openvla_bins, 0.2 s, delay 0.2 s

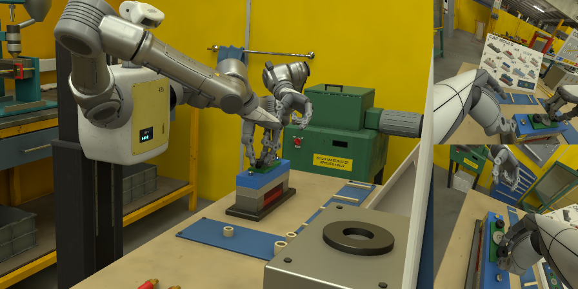R 106 36 1328, -3 97 25, 83 -11 55, 19, tips 15 31 134, 26 67 135, 7 66 135, -12 46 60. L 205 -55 1497, -36 73 -58, -90 -13 40, 30, tips 13 -18 134, 16 -83 135, 7 -47 80, -11 -43 71. Base. Camera 484, 3 -97 -24

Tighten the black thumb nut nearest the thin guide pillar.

128 128 127 130 51 111 57 128 126 128 128 130 128 128 130 128 128 128 128 128 128 128 128 128 128 75 128 128 128 128 128 128 128 128 128 128 128 128 128 128 128
